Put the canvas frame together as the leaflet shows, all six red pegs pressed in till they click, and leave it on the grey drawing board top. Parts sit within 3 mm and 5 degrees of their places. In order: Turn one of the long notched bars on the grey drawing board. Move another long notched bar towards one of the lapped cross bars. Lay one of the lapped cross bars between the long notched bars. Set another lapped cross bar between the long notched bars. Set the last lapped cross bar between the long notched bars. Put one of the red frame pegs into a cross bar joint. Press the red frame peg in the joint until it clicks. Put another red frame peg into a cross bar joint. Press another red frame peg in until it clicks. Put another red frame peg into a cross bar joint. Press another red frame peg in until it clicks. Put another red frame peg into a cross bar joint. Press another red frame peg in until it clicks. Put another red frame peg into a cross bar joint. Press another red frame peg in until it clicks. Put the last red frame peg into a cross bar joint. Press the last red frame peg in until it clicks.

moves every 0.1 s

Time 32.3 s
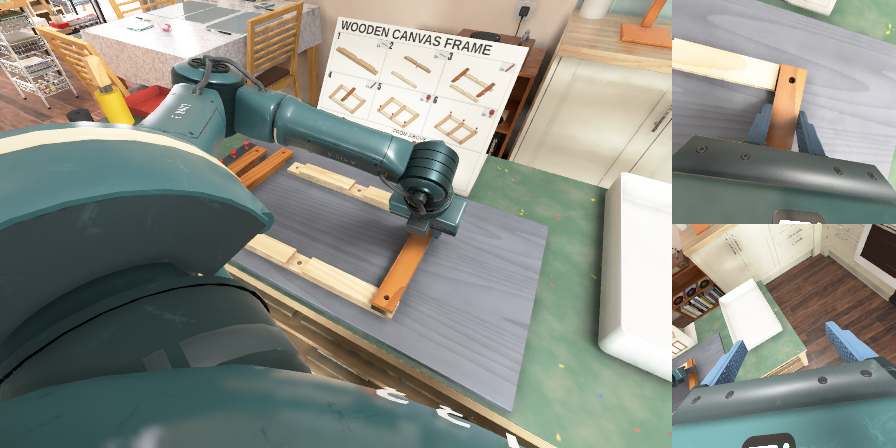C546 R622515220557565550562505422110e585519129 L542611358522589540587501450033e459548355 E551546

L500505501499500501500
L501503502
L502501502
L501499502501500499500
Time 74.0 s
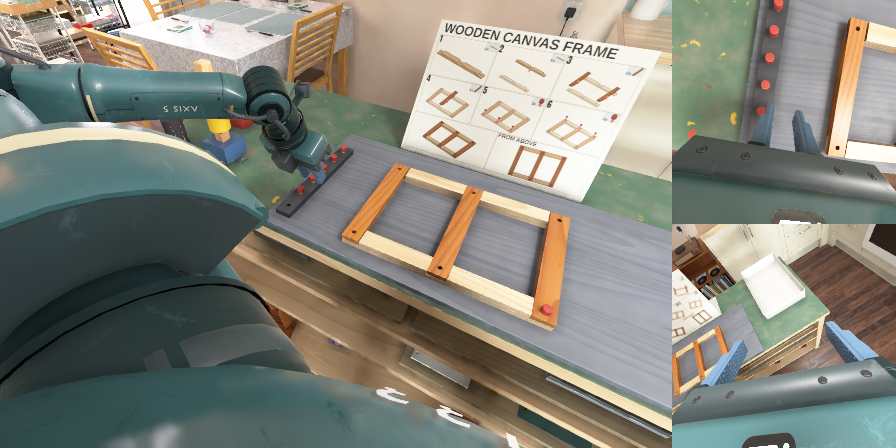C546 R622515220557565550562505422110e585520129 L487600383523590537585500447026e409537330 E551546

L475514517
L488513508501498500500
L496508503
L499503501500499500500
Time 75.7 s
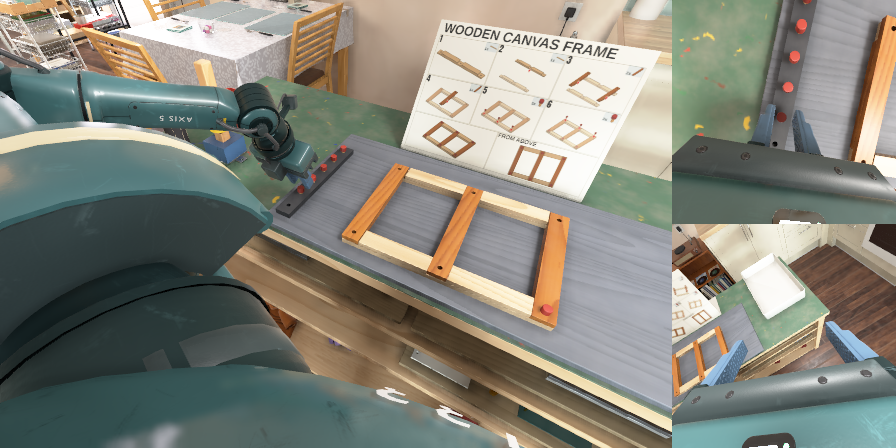C546 R622515220557565550562505422110e585520129 L482607387522590538587500450026e409536329 E551546

L500514499
L499509500
hold
hold
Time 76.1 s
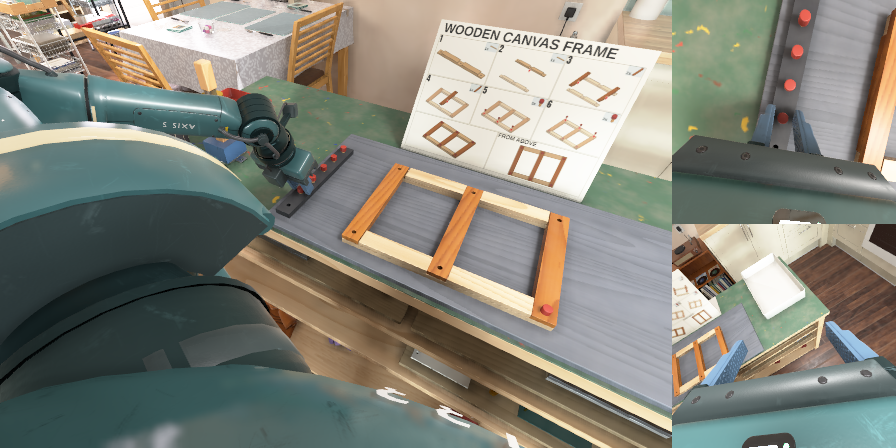C546 R622515220557565550562505422110e585520129 L482610387522590538587500450026e409536330 E551546

L500500499500500500474
hold
L500500500
hold
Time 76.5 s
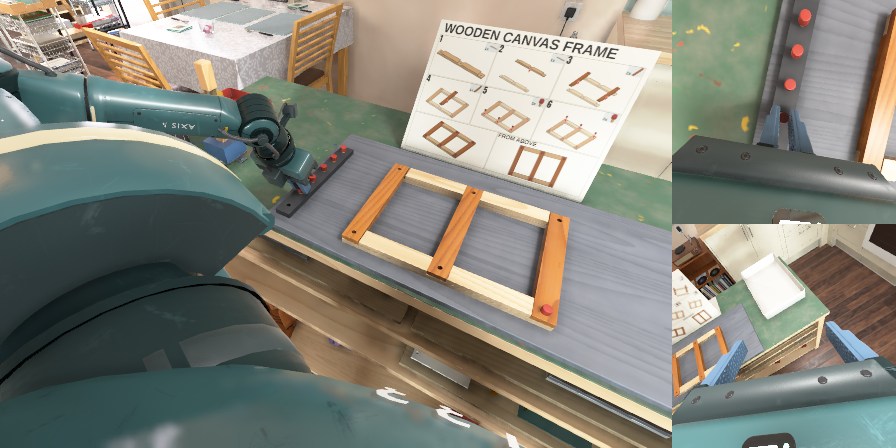C546 R622515220557565550562505422110e585520129 L482610386522590538587500450013e409536330 E551546

hold
hold
L501493500
L501485500500501500500
L503478497500503500500
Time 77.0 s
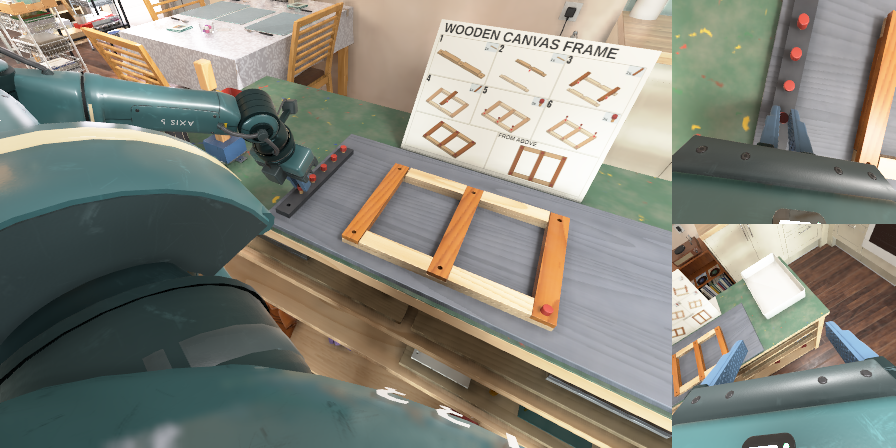C546 R622515220557565550562505422110e585520129 L482608386522590538586500450013e409536329 E551546

L506476493500506500500e496502495
L510480487500511500500e495503494
L514486482500515500500
L516491478500518500500
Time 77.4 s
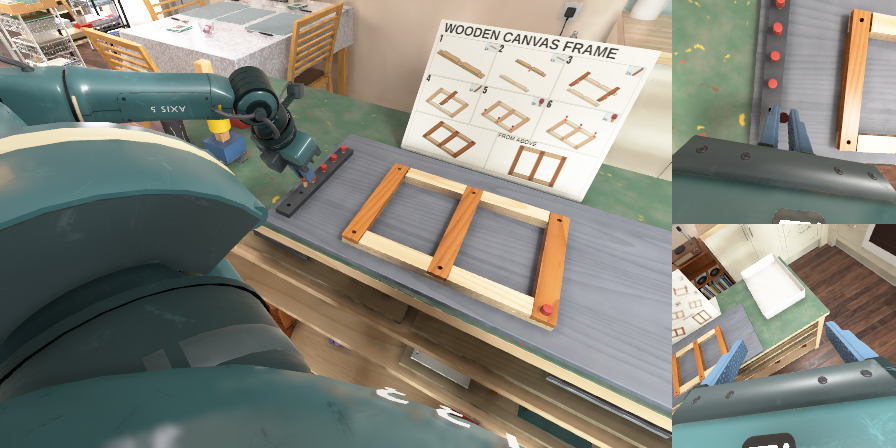C546 R622515220557565550562505422110e585520129 L486599381527590534578500438013e407536327 E551546

L517495476500519500500
L517498476500519500500
L517499476500519499500
L517499476499519499500
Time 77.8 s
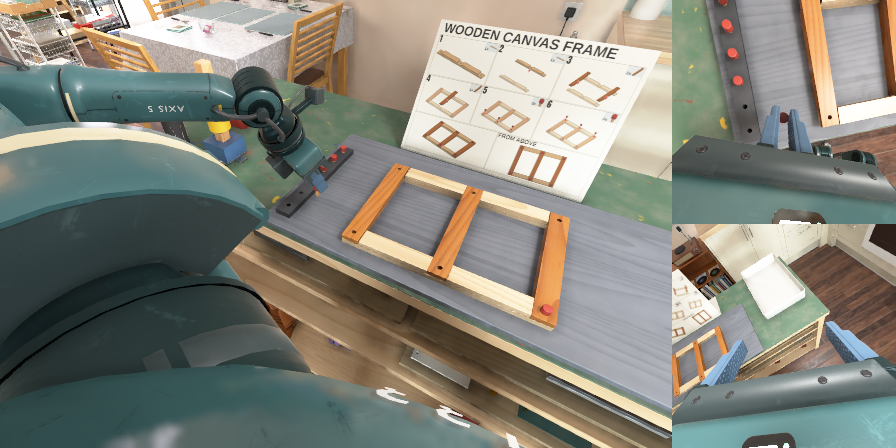C546 R622515220557565550562505422110e585520129 L493598372535590526558501419013e407536326 E551546

L517500476499519500500
L517502476500519500500
L516504476500519500500
L514507477500518500500
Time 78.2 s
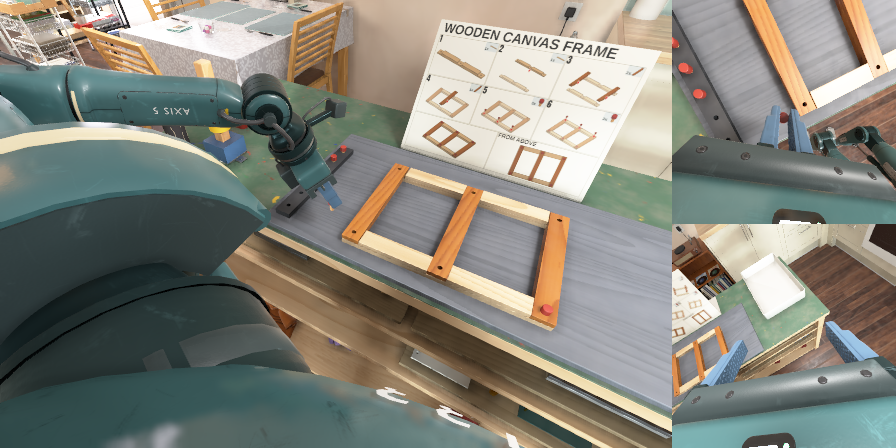C546 R622515220557565550562505422110e585520129 L500599362541590515534500406013e408536328 E551546

L513510480500515500500
L509512486499511499500
L505511492499506499500
L502508496
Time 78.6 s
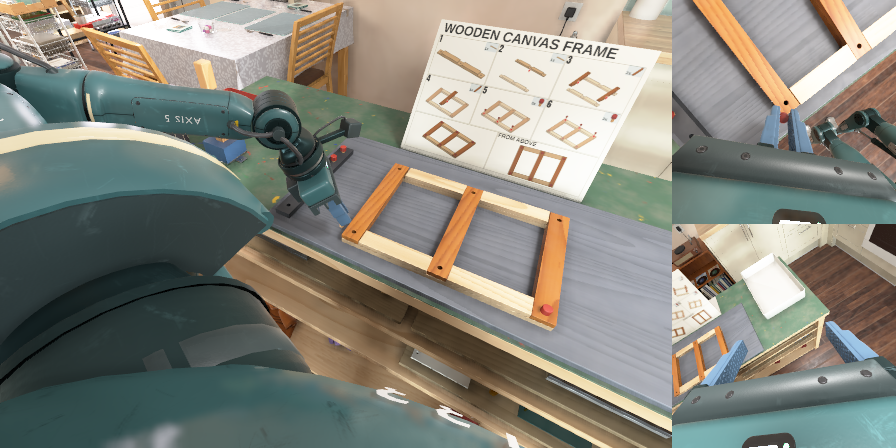C546 R622515220557565550562505422110e585520129 L504603355543590507518499402013e410536331 E551546

hold
L500500500
hold
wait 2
L505501501501501501500
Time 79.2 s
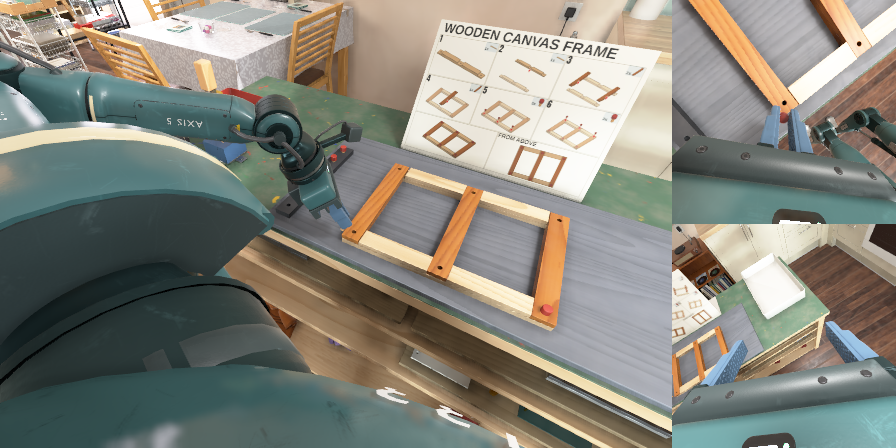C546 R622515220557565550562505422110e585520129 L504604355543590507517500402013e411536331 E551546

L511502501
L514502501
L513502501
L508502501
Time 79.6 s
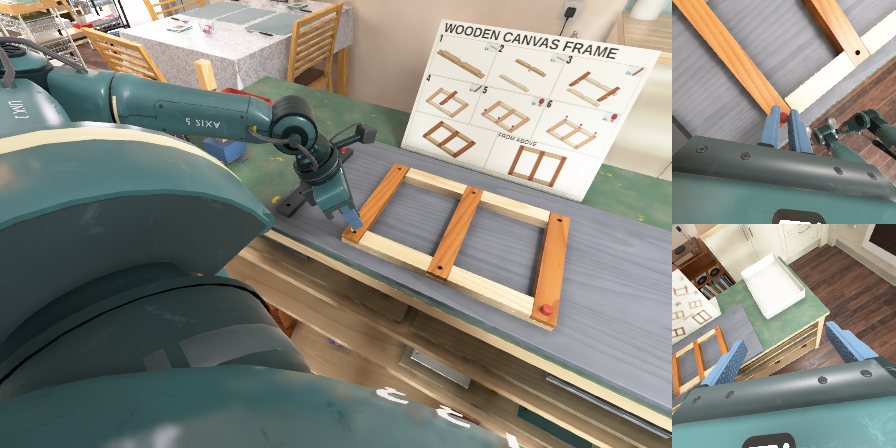C546 R622515220557565550562505422110e585520129 L510605356542590508517501401013e415538335 E551546

L502503501
L500504500
L499505499
L500505499
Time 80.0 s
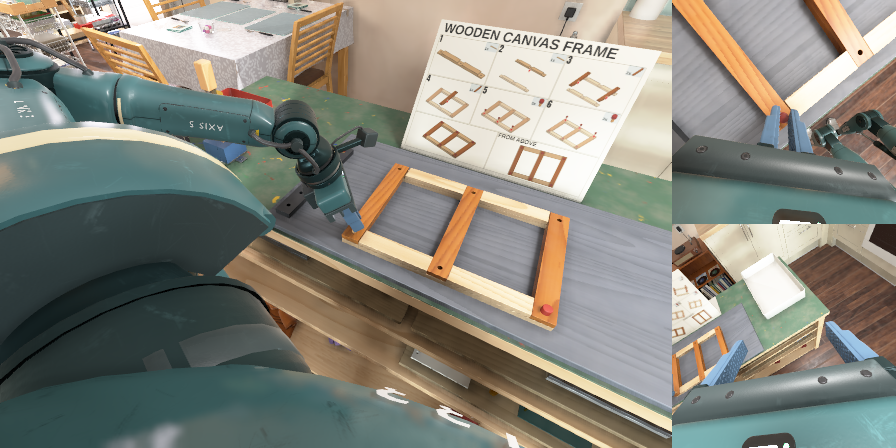C546 R622515220557565550562505422110e585520129 L510606356542590508517501401013e415538336 E551546

L500504499
L500504499
hold
L501502499
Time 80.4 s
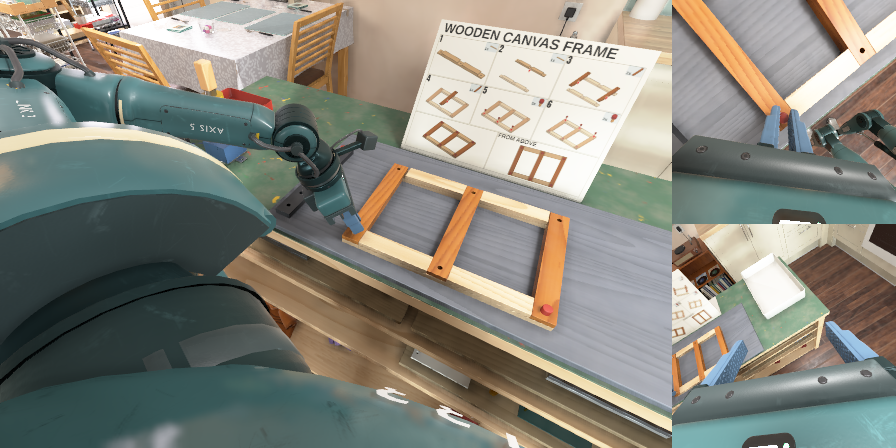C546 R622515220557565550562505422110e585520129 L510607355542590508517501401013e416538336 E551546

L501502499
L501504499
L500505500
L500505500
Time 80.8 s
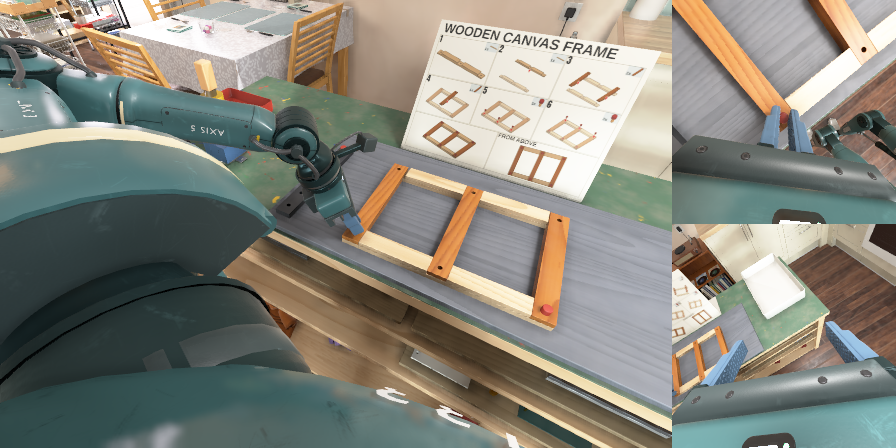C546 R622515220557565550562505422110e585520129 L510608356542590508517501401013e416538336 E551546

hold
hold
hold
L500505500
L500508500500500501510
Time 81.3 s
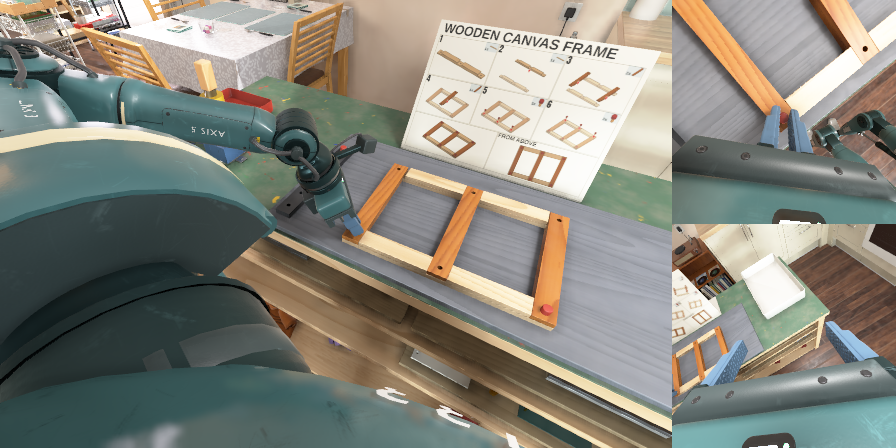C546 R622515220557565550562505422110e585520129 L510609356542590508517501401013e416538337 E551546

L500507500500500501509
hold
hold
L500500500
L500491500
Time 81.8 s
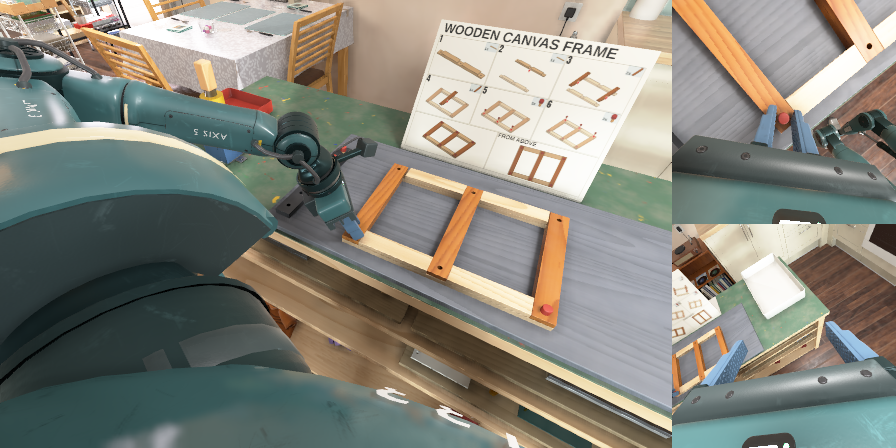C546 R622515220557565550562505422110e585520129 L510610356542591508517501401022e417538337 E551546

L501483500
L502485500
L503494500
hold
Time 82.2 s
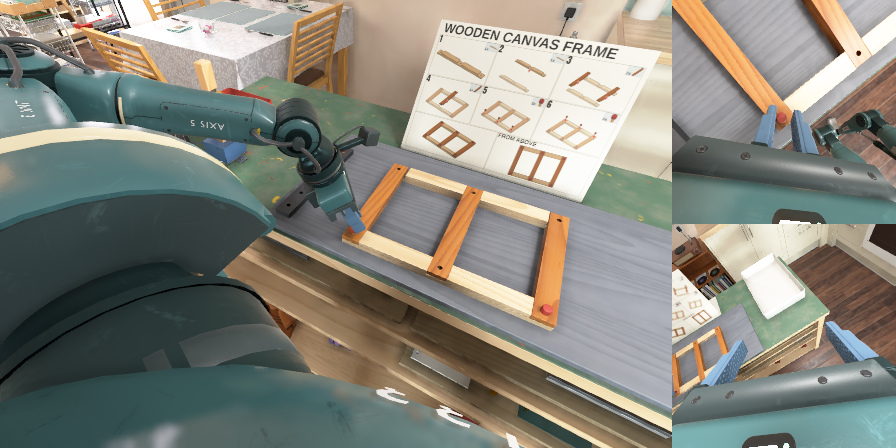C546 R622515220557565550562505422110e585520129 L510605355542591508517501401022e416538336 E551546

L501500501
hold
L500499500500500500478
L500500500
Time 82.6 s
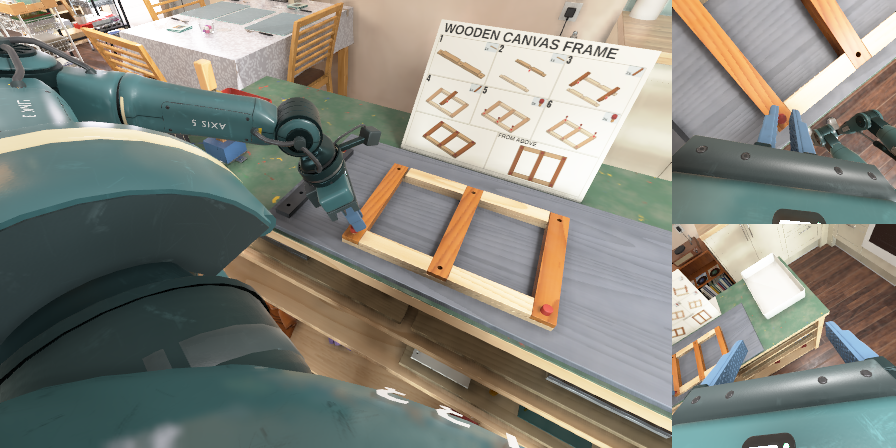C546 R622515220557565550562505422110e585520129 L510605355542591508517501401012e416538337 E551546

hold
hold
hold
hold
L500502500
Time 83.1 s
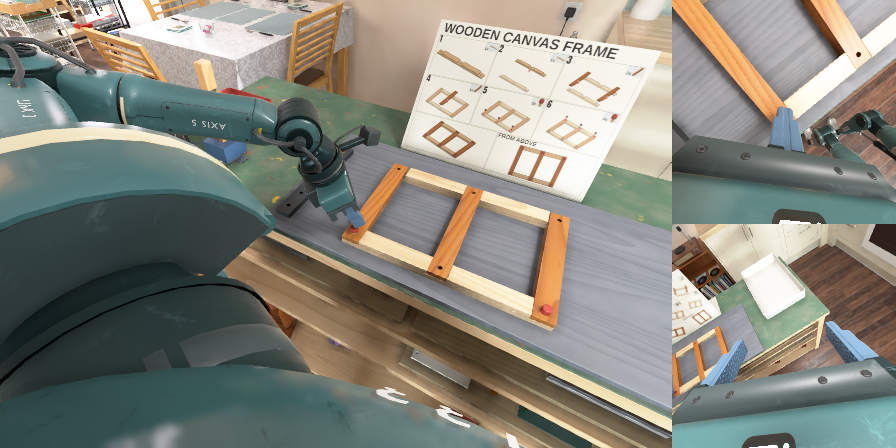C546 R622515220557565550562505422110e585520129 L510605356542591508517501401000e416538337 E551546

L500505500
L500508500
L500510500
L499513499
